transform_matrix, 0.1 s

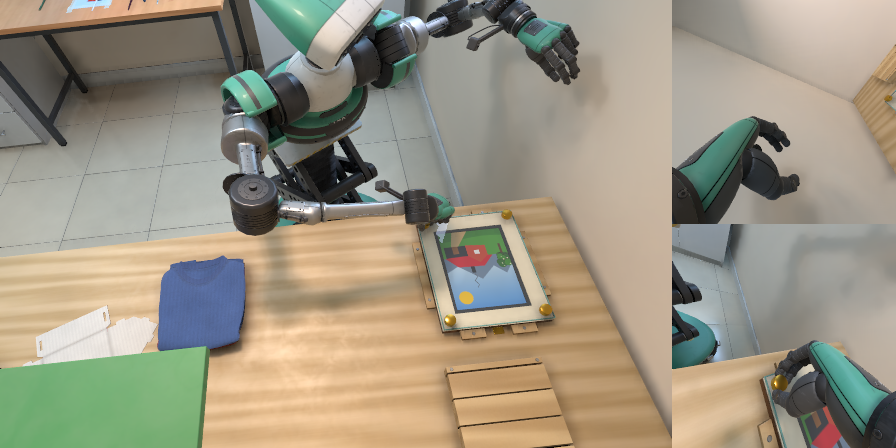R 487 31 36, -2 -1 -100, -25 97 0, 15, tips 15 31 124, 24 63 126, 6 59 124, -10 43 56, -22 42 51. L 505 366 329, 72 24 -65, -68 42 -60, 43, tips 15 -18 125, 24 -76 125, 6 -76 125, -10 -41 66, -21 -39 60. Base. Camera 877 -461 922, -49 28 -82, 58 82 -6
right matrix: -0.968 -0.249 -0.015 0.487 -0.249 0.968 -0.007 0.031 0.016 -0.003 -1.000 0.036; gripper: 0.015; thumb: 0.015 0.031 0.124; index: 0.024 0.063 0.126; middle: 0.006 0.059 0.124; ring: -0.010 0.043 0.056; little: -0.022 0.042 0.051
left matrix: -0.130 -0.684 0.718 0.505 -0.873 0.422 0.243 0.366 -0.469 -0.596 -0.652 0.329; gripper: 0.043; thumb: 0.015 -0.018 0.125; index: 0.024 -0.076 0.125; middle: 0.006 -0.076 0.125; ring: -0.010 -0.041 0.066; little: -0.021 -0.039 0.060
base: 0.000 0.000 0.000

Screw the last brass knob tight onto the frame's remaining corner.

right matrix: -0.983 -0.182 -0.006 0.486 -0.182 0.983 -0.003 0.031 0.007 -0.002 -1.000 0.037; gripper: 0.000; thumb: 0.020 0.064 0.110; index: 0.020 0.042 0.118; middle: 0.006 0.048 0.119; ring: -0.010 0.042 0.056; little: -0.021 0.041 0.051
left matrix: -0.129 -0.683 0.719 0.504 -0.873 0.422 0.244 0.366 -0.470 -0.596 -0.651 0.330; thumb: 0.015 -0.017 0.125
